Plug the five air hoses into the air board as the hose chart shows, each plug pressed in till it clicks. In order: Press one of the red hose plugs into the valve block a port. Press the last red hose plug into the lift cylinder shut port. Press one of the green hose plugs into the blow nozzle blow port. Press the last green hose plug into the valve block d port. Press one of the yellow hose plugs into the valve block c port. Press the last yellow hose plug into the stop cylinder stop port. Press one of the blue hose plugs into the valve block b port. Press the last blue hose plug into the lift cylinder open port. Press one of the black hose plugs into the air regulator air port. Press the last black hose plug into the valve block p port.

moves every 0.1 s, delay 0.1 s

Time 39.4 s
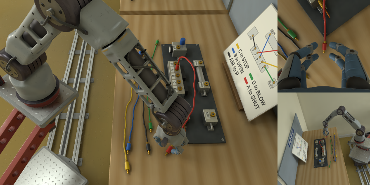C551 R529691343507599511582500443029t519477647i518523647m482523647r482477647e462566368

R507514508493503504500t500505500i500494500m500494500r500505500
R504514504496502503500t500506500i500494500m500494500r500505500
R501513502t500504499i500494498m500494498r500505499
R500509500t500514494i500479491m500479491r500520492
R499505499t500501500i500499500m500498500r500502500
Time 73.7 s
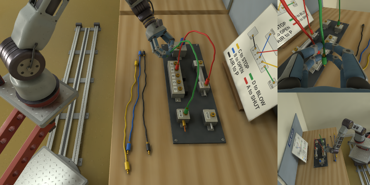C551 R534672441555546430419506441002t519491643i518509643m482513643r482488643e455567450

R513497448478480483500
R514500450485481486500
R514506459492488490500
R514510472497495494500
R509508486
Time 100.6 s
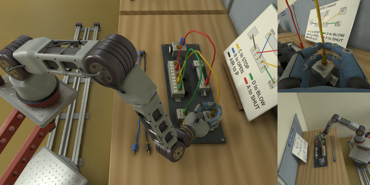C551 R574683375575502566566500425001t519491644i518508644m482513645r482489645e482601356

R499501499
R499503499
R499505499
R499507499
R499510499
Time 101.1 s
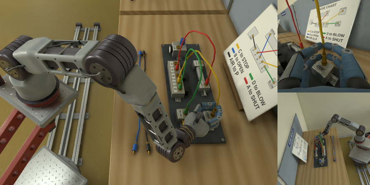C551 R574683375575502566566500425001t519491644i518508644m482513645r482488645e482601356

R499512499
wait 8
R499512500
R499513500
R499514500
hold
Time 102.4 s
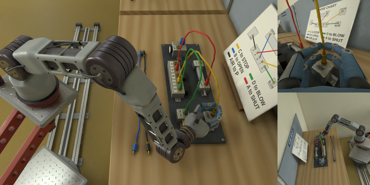C551 R574683375575501566566500425001t519491644i518508643m482513645r482488645e483602356

hold
hold
hold
R499506499
R498501499
R498498499
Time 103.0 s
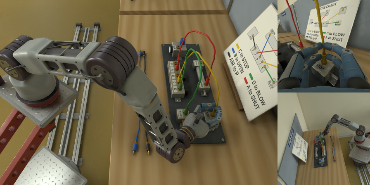C551 R574684375575501566566500425001t519491644i518508643m482513645r482488645e483603356

R499496499
hold
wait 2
R499497499t500528481i500461470m500455466r500543467
R500498500t500515492i500477487m500472484r500527485
R499498500t500497501i500501500m500496498r500502499
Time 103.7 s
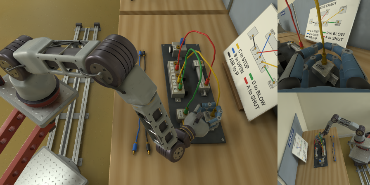C551 R574684375575503566566500425001t519491644i518508644m482513645r482489645e482601356

R497497498t500490503i500511503m500506501r500493502
R487493489500502503500t500490503i500513503m500506501r500492502
R474488480499502506500t500493502i500511503m500504501
R462484477491496512500t500495500i500507501m500505500r500494500
R455481478482488518500t500496500i500504500m500505500r500495500
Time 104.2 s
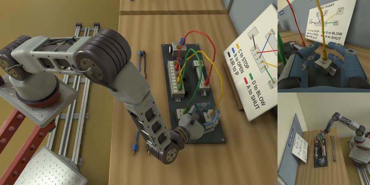C551 R566680370576509565565503424023t519481647i518520647m482519646r482481647e478596354

R450478481474485521500m500504500
R449480486469485522500r500498500
R447483489466485521500
R446489489465486519500
R445497489464487518500
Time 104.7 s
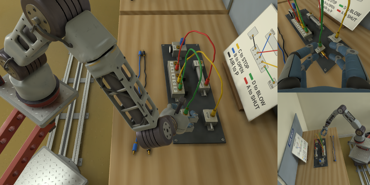C551 R538672361545566560582496443030t519477647i518523647m482523646r482477647e457566359

R445504490463486517500
R445512490464485515500
R446518489467485513500
R451525490473484511500
R459529491479485510500
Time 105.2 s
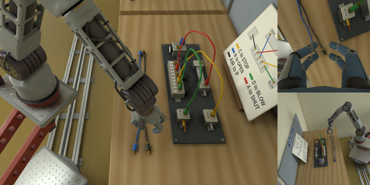C551 R507678354513598514595492471030t519477647i518523647m482523646r482477647e442549375

R473531494487490509500
R486529497495495507500
R495519499499498504500
hold
hold
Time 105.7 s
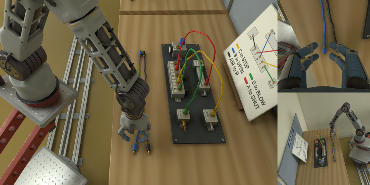C551 R496691351501600500599499485030t519477647i518523647m482523646r482477647e446551376

hold
hold
R502510502
R504521503500501500500
R504525503
R502522502t500501500i500499500m500499500r500501500
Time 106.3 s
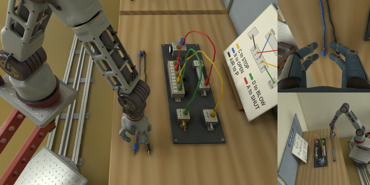C551 R497695352500600500599500484030t519477647i518523647m482523646r482477647e450554375

R501517501t500504499i500495499m500496499r500505499
R500513500t500502500i500499500m500499500r500501500
R500508500t500503499i500497499m500497499r500503499
Rt500508498i500488497m500488497r500511497
R500505500t500521491i500471487m500471487r500529487
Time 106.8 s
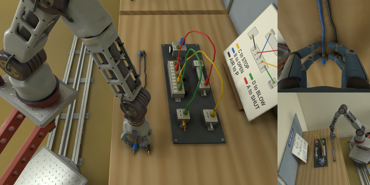C551 R498703353500600500599500484024t519480646i518520646m482521646r482480646e455558373

Rt500532483i500459474m500459474r500542474
Rt500526486i500467478m500463476r500538476
Rt499518491i500474485m500470483r500531483
Rt499526484i500464474m500460473r500541473
R500502500500500500500t499528482i500461470m500457469r500543469
Rt499529481i500460469m500456468r500544468
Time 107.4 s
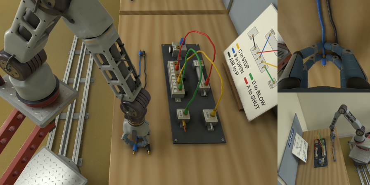C551 R497704353500600500599500484002t519491643i518509643m482512643r482487643e455559373

hold
hold
R501487501499501497500m500456467r500544467
R502472503497503493500
R507461508495509485500
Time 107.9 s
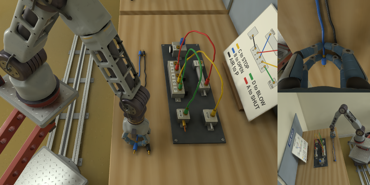C551 R498700353503600498598496483001t519491643i518509643m482512643r482488643e454557373

R514458514495514479500
R519459521495513475500
R525465526496509473500
R531471531498507472500
R535476535501507472500
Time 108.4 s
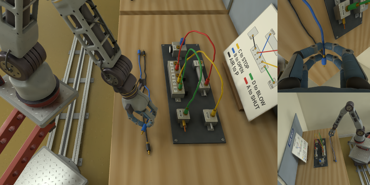C551 R509679362543589485583455466001t519491643i518509643m482512643r482488643e435544387

R538479541508511471500
R537481542515515470500
R534485546521516471500
R531487550525514471500
R524491554528512472500r500544467
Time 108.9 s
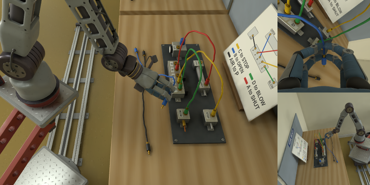C551 R529668385579559486538434436001t519491643i518509643m482512643r482488643e439544396

R518495556530509474500
R513499559531506475500
R509503560532504476500
R508508557531501478500
R510512551529499480500
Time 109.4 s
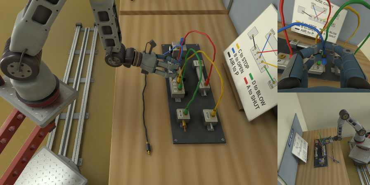C551 R538665416597522497503472404001t519491643i518509643m482512643r482488643e458556413

R513516538521498485500
R515518523512498490500
R511512510505499495500
hold
R500500500
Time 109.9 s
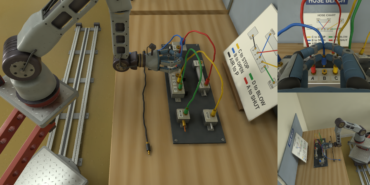C551 R544671431600502502502498400001t519491643i518509643m482512643r482488643e474575427

R500501500500500500500
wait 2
Ri500459468
hold
R500501500
R501508499
R501516498500500501500
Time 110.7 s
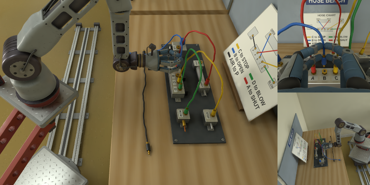C551 R544672431600502502502498400001t519491643i518509643m482512643r482488643e475576427

R502516499
R503511500
R504509500
R503508500
R501507500
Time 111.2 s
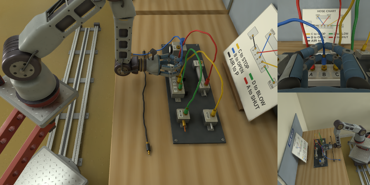C551 R545679431600503502502498400001t519491643i518509643m482512643r482488643e479582428

R500508500
R500507500
R500505500
hold
hold
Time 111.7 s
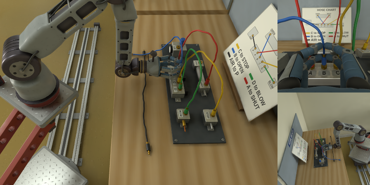C551 R545681431600503502502498400001t519491643i518509643m482512643r482488643e481584428

R500507500
R499509500
R499512500
R500515500
R501515500
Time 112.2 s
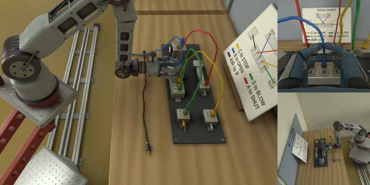C551 R545682431600502502502498400001t519491643i518509643m482512643r482488643e481586429

R501513500
hold
hold
R502507500
R501502500
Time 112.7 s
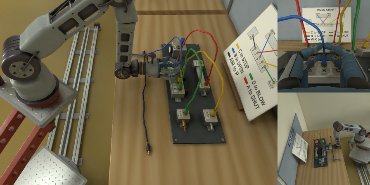C551 R545683431600502502502498400001t519491643i518509643m482513643r482488643e482587429

R501500499
R501498499
R501497500
hold
hold
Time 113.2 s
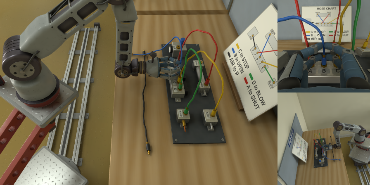C551 R545682430600504502502498400001t519491643i518509643m482512643r482488643e481585429

R500499500t499526483i500463472m500459471r500541471
R500500500t499513494i500479489m500475488r500525488
R499500501t499496502i500502501m500498500r500502500
R496499501t500489504i500511504m500507503r500492503
R486493503501499503500t500488504i500513504m500508503r500491503
R475487507503497508500t500492503i500511503
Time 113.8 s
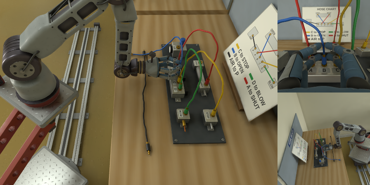C551 R543682431600504502502498400013t518485645i518513645m482516646r482485645e481585429

R470480519510494516500t500495501i500507501m500506501r500494501
R472477531518492523500r500497500
R476475538521493525500t500498499
R481478542521494526500
R481481544518495527500
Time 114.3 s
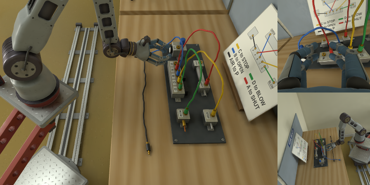C551 R529671446592535518509527404029t519477647i518523647m482523647r482477647e458559428

R479486543514496528500
R473494541510497530500
R466503537505498531500
R461512531497499532500
R461518525492498531500
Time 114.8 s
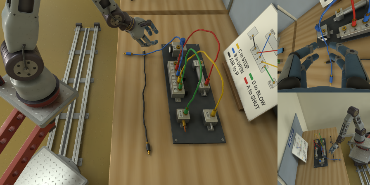C551 R513669468562572531492546412030t519477646i518523647m482523647r482477647e433544423

R469516518493497524500
R480512510494499515500
R486510507493500511500
R488511506494500511500
R487511507495500511500
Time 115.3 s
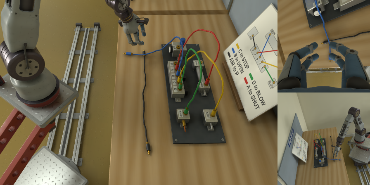C551 R500676475532592522480529406030t519477646i518523647m482523647r482477647e431544427

R485513508494500512500
R481522509489502517500
R479530510486503519500
R485531508488502514500
R492525504493501508500
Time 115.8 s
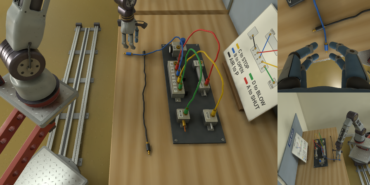C551 R489688479506600504472505404030t519477646i518523647m482523647r482477647e438550437

R497514501497500504500
hold
hold
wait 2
R506501498500498500500
R511503495500496500500
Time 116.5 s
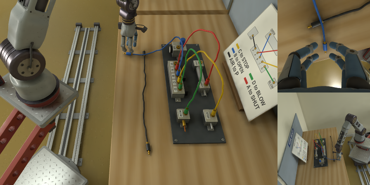C551 R488693479501600499472499404030t519477646i518523647m482523647r482477647e443555442

R512510494500496500500
R510516495500496500500
R507519497500497500500
R503519498t500501500i500499499m500498499r500501499
R501516500t500502499i500495498m500494498r500505498
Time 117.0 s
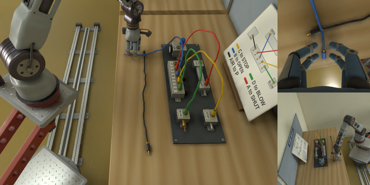C551 R493699477500600499479499402030t519477646i518523647m482523647r482477647e449559443

R500512500t500507498i500489496m500488496r500511496
R500507500t500502500i500498500m500498500r500502500
Rt500508498i500488497m500488497r500512497
R499505499500500500500t500522490i500471485m500470485r500529485
Rt500535480i500455468m500455468r500544468
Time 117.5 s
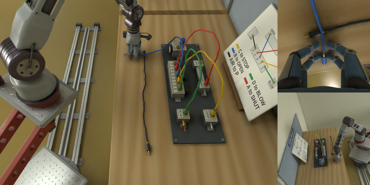C551 R493703477501600500479500402019t518481645i518516645m482516645r482484645e451562445

Rt500530481i500461469m500455466r500545466
Ri500462470r500544467
Rt500527483m500456468r500544468
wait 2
R501485499503500497500
R504465499507500492500
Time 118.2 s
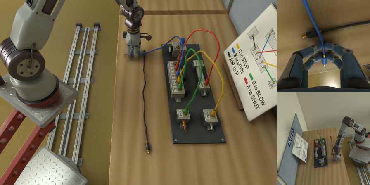C551 R493704477500600500479500402001t519491642i518508642m482513643r482488643e452562445

R513450500513500485500t500527483i500461470m500455466
R524449501517499479500r500544467
R535453501517500474500
R542462503514502473500
R538475503509502479500
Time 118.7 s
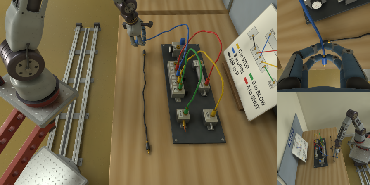C551 R504681477531592523484529406001t519491642i518508642m482513643r482488643e437548431

R530485501506502484500
R526490500504502487500
R525491499504502488500
R534490497503503484500
R546488493500504477500
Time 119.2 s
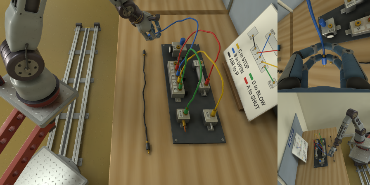C551 R522671478557575532492544410001t519491642i518508642m482513643r482488643e438548429

R553489486495507472500
R554492479489510471500
R552497473482514473500
R550502468477517474500
R546507468475520477500
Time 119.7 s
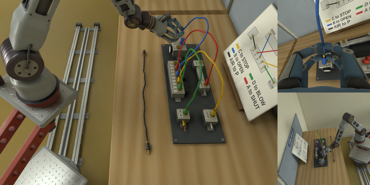C551 R550665469589543512498532405001t519491642i518508642m482513643r482488643e451557435

R544512471475522480500
R537515478480520485500
R529518484487514491500
R518513491494508495500
R508506497
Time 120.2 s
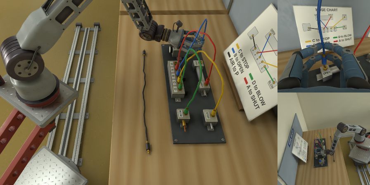C551 R572670454595510470470499404001t519491642i518508642m482513643r482488643e471582447

hold
hold
R500501500
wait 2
R500501500
R501509500502500501500
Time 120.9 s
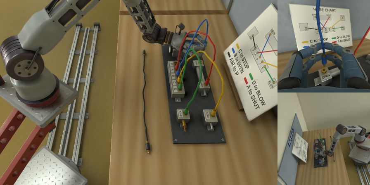C551 R574671453594508468468498405001t519491642i518508642m482513643r482488643e473585448

R502517500503500501500
R503517499502500501500
R504512498
R504508499
R503507500
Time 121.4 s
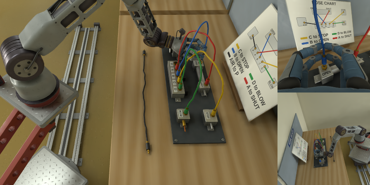C551 R576678452594510468468500405001t519491642i518508642m482513643r482488643e475590448

R500508500
R499508500
R499506500
R499505500
hold
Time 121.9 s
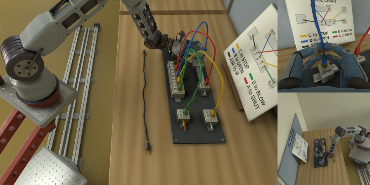C551 R576681452594510468468500405001t519491642i518508642m482513643r482488643e477592449

hold
hold
R499505500
R499508501
R500511501
R499514500
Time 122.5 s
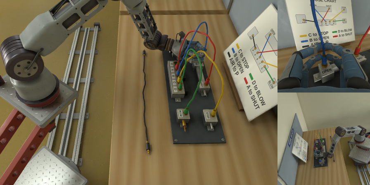C551 R576682452594509468468501405001t519491642i518508642m482513644r482488643e477593449

R499515500
R499513500
R499513500
hold
hold
R499508500
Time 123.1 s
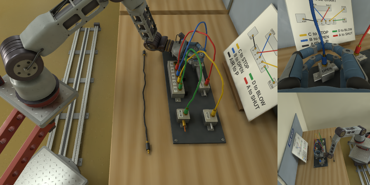C551 R576683452594509468468501405001t519491642i518508642m482513644r482489643e478595450

R499503500
R499500500
R500498500
R500497500
hold
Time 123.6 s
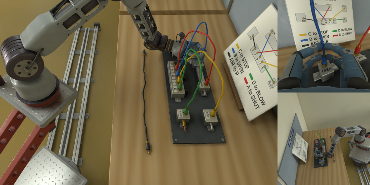C551 R576683452594510468468500405001t519491642i518508642m482513644r482488644e477594449

hold
R499499501t500525486i500464475m500458471r500541471
Rt500512495i500481490m500474487r500524487
R499500501t500495503i500504502m500498500r500501500
R496498502t500489505i500513505m500508503r500491503
R485492506495496504500t500487504i500515505m500509503r500490503
R473486510489492509500t500492503i500511504m500506502
R472485512480486515500t500495501i500507501m500505501r500494501
